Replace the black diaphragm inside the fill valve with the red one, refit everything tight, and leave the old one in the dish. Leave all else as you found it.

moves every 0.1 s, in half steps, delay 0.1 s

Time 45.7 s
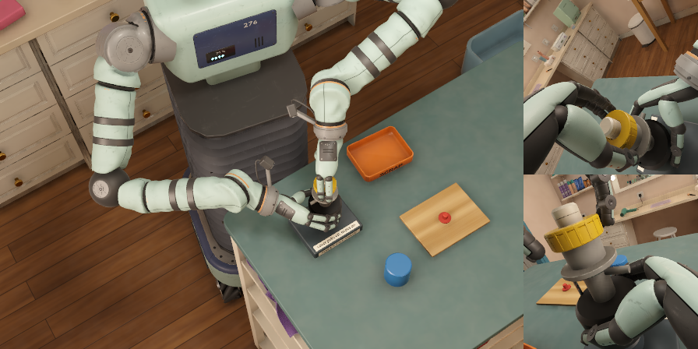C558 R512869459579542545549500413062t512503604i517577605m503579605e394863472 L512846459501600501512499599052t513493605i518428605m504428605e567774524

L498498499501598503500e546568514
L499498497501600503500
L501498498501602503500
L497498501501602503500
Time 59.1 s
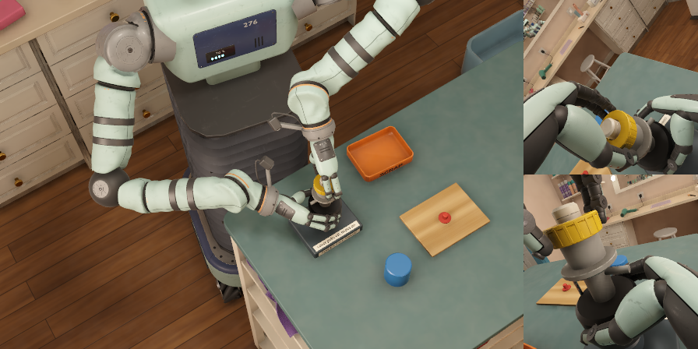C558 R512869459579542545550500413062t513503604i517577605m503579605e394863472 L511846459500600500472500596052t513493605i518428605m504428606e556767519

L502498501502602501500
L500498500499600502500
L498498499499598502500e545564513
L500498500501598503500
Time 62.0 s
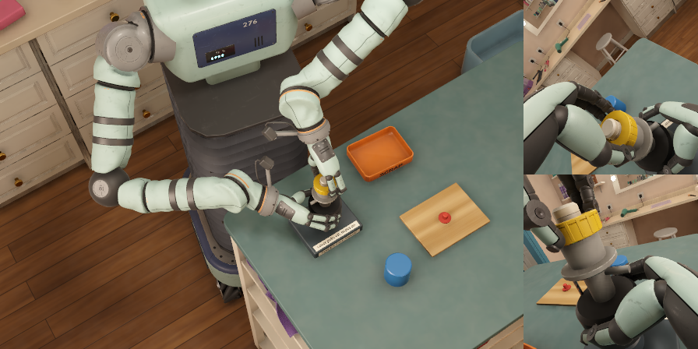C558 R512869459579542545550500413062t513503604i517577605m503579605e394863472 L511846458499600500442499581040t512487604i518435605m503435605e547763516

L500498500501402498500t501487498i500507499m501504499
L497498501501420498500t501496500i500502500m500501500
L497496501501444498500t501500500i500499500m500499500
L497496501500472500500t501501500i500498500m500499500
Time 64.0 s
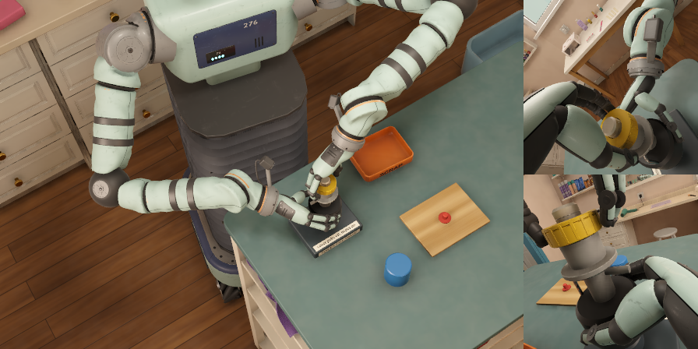C558 R512869459579542545550500413062t513503604i517577605m503579605e394863472 L512845459502600500571499570052t513493604i518429605m504428605e577789526

L496498500501572503500t500495500m500505500
L497498501501542503500t500495500i500500501m500505500
L497498501500514500500t500496500i500498500m500505500
Lt500501500m500503500
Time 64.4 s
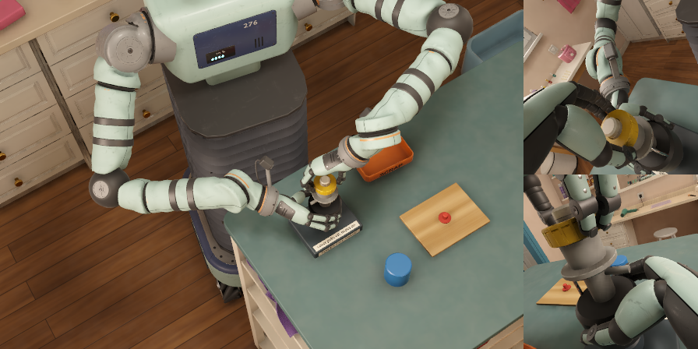C558 R512869459579542545550500413062t513503604i517577605m503579605e394863472 L512845459500600500599500516044t513489604i518433605m504433606e575800520

Lt500495499i500505499m500502499
L499498502500494500500t500488498i499510499m500503498
L499498502500470500500t501482497i499512498m500505498
L499498502500442500500t501484498i499510499
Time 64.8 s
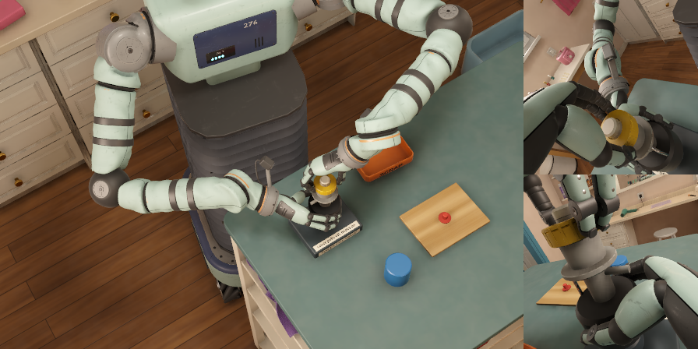C558 R512869459579542545550500413062t513503604i517577605m503579605e394863472 L512845459500600500599500515041t513488604i518434605m504434605e575799520

L499496502501416498500t502483497i500511499m500507499
L497496501501400498500
L497498501498400499500
L497498501497402501500
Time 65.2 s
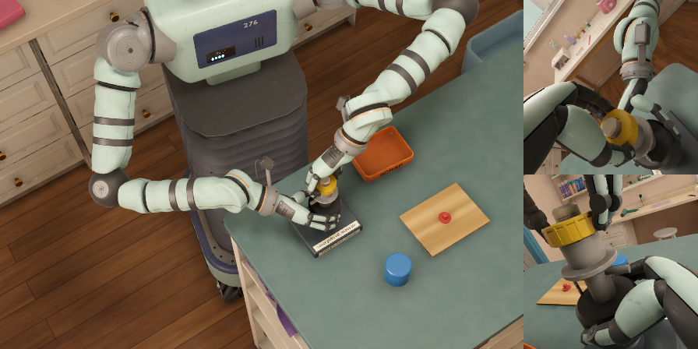C558 R512869459579542545550500413062t513503604i517577605m503579605e394863472 L512845459501600501580499560040t512487604i518434605m504434605e577789526

L497498501500398500500e457434488
L497498501500394500500
L496498500499392497500
L497498501499392497500
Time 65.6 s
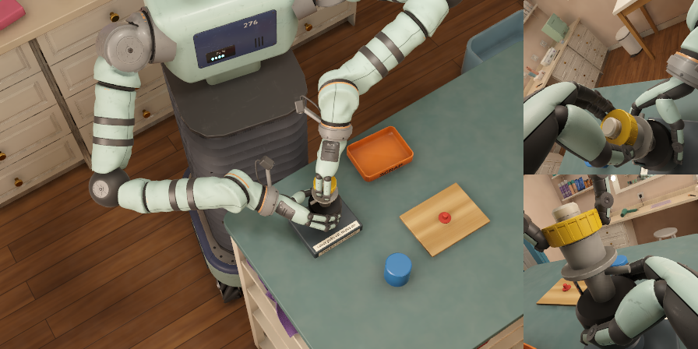C558 R512869459579542545550500413062t513503604i517577605m503579605e394863472 L512845459499600501506499600040t512487604i518434605m504435605e568775525

L498498499499392497500e385444454
L498498499501392498500
L498496499501392498500
L498498499502392496500
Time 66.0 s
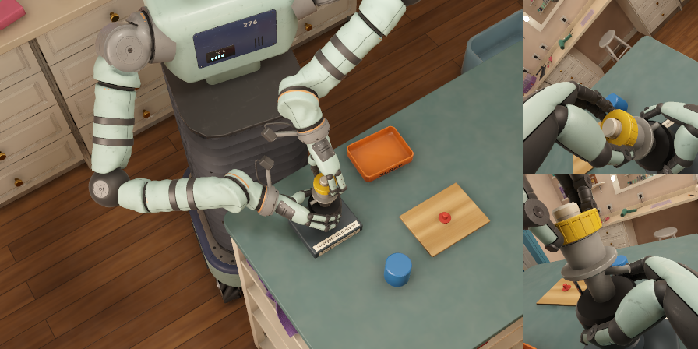C558 R512869459579542545550500413062t513503604i517577605m503579605e394863472 L512845459499600500431499573040t512487604i518435605m504435605e546763516

L497498501502404496500
L497496501501422498500
L497494501500452500500
L497494501
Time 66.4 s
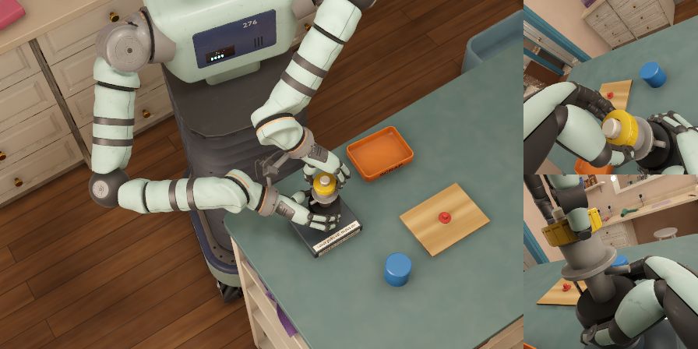C558 R512869459579542545550500413062t513503604i517577605m503579605e394863472 L512845459500600500401500516040t512487604i518435605m503435605e525761511

L499494502
L499496502501500498500
Lt503487499i499508499m500504500
Lt502488499i499507499
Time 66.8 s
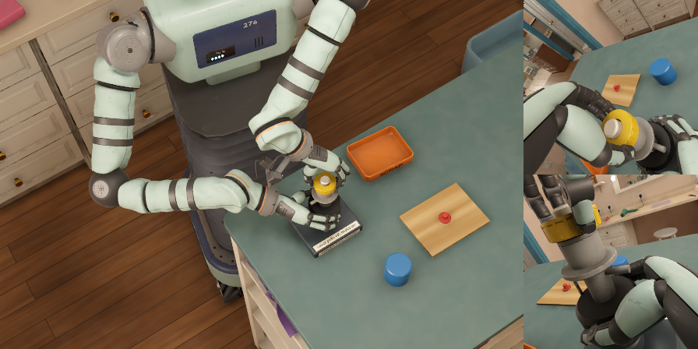C558 R512869459579542545550500413062t513503604i517577605m503579605e394863472 L512845459500600500400500502040t513487604i518435605m503435605e523761511

Lm500504499
hold
hold
R497498501t501533495i500478499m500488499 L499478502
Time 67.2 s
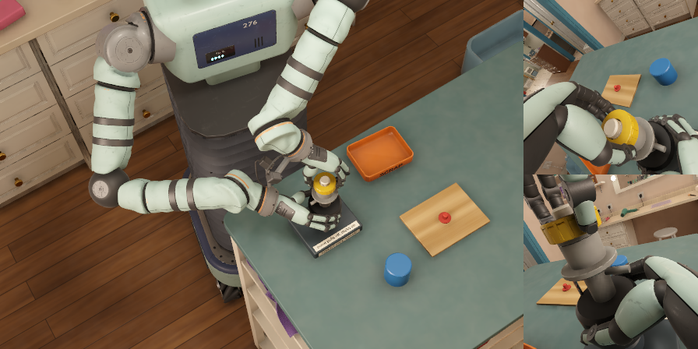C558 R512869459579542545550500413062t513503604i517577605m503579605e394863472 L511845458500600500400500502040t514487605i518434605m503435605e523761511

Rt500506500i500496500m500498500 L502458501500502500500
Rt500499500i500501500m500501500 L519454502500512500500
Rt500498500i499501500m500501500 L539462500500522500500
R499496502i499501500m500501500 L555478500500530500500t499487498i500508499
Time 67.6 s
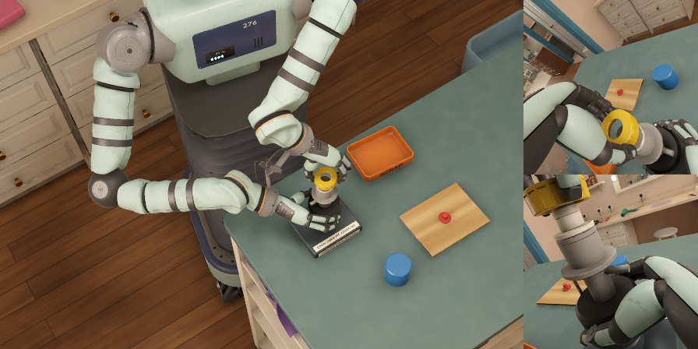C558 R512869459579542545550500413066t513501604i518579605m503581605e394863472 L513838458500600500400500506040t514488605i518434605m503435605e525757514

R497496501t500498499i499501500m500502500 L564494499500534500500t499485497i500509498
R486488496t500493499i500506500m500507500 L562506499500538500500t500484497i500510498m501505499
R472480488t500487498i501510499m500508500 L555514500500538500500t501483497i499511498e582526516
R452468475t500489499 L546522500500538500500
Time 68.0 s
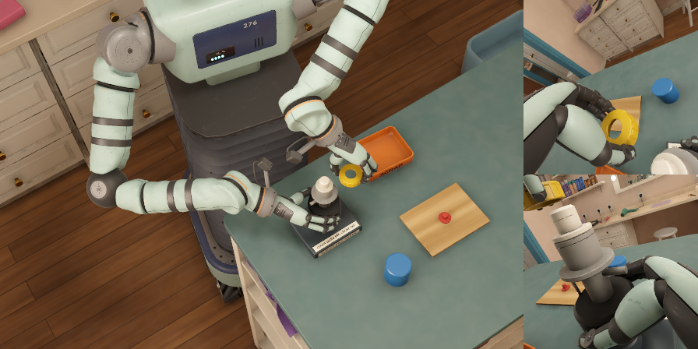C558 R511869459578542545550500413070t513499604i517581605m503582605e393862471 L524836457500600500404500527040t513487604i518434605m503435605e541757519

R435454465499500502500t500495499i501503499 L539532500500538500500m500506499
R431442463497500507500 L532542501498538499500
R440436467492500514500t500509502i500497501m500497500 L523550501498536499500
R463434480487500520500t500515502i500492501m500492500 L521556502500536500500t500489498i500507499m500504499
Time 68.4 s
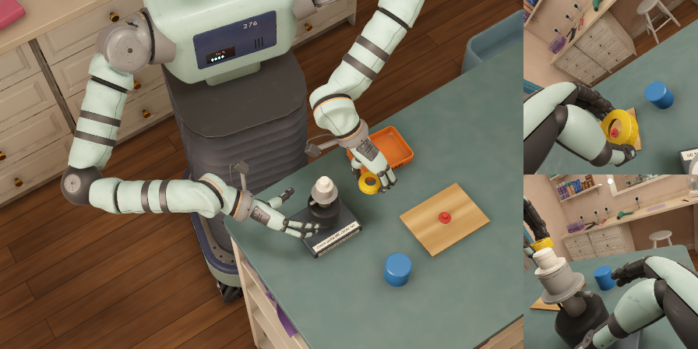C558 R500861452578544545550500413081t513487602i518589604m503589605e381851468 L534843457500600501416500554040t513487604i518434605m504435605e557765522

R482434492484500528500t500514502i500487501m500488500 L519562502499538502500t500488498i500508499
R491436496482500531500i500486501m500488500 L516564503499538502500t500486498i500509499m501505499
R494438499482500531500t500506500i500488500m500488500 L516562503500538500500t501484498i499510499
R499442502483498530500t500503499i500488500m500488500 L516562503500538500500t501483497i499511499
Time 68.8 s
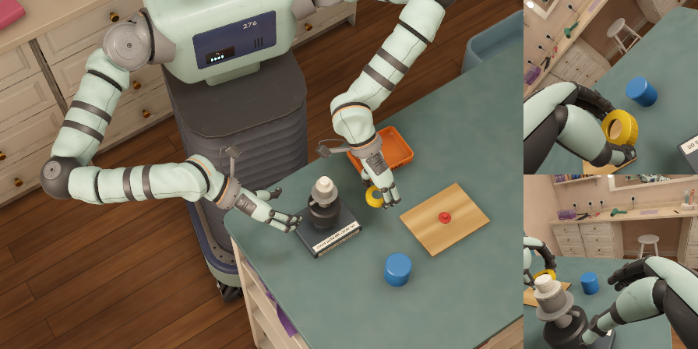C558 R492846447567564538549500413063t513502606i518577605m503578605e378832461 L539858457500600500438500578040t513487604i518434605m503435605e567775523

R505448504483498530500t500502498i500489500m500488500 L514562502497538501500m500506499
R513454510482500531500t500506499i500495500m500495500 L514562502497538501500i500511498
R521462516482500531500t500510500i500496500m500495500 L514562502500536500500
R531470520482500531500t500504500i500496500 L510554502500532500500e513540499
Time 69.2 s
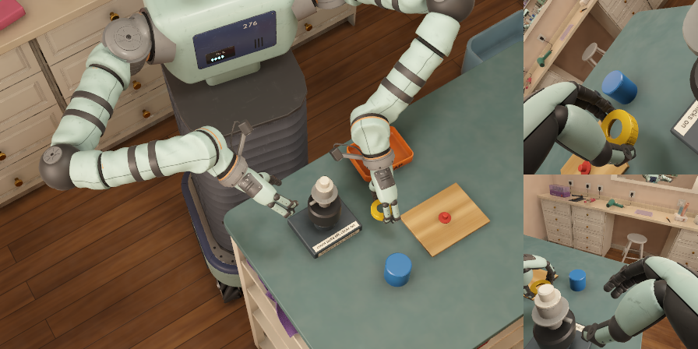C558 R492836448550582528550500413046t513507605i518564605m503565605e385815456 L542873457500600500464500593040t513487604i518434606m503435606e575787525

R538476523483500530500t501518497i500485497m500491498 L506544501499526502500e508532497
R544482528483500530500t500502500i500499500m500498500 L501530503499518502500
R550488530482500531500t500510498i500496499m500497499 L499518502498512499500t500488498i499507499m500504499
R550492530483500530500t499497501i500507501m500503501 L499506502
